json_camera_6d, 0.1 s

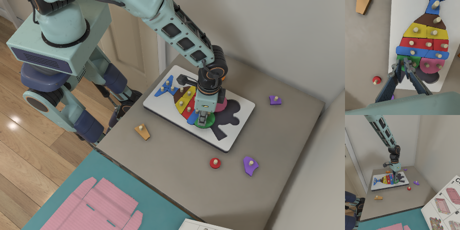R 100 12 965, 0 51 86, 19 -85 50, 10. Base. Camera 1634, 0 -52 -86
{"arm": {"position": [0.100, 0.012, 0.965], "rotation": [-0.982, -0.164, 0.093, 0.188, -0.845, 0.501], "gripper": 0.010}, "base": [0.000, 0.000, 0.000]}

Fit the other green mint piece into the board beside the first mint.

{"arm": {"position": [0.101, 0.015, 0.969], "rotation": [-0.983, -0.157, 0.095, 0.184, -0.844, 0.504], "gripper": 0.000}, "base": [0.000, 0.000, 0.000]}
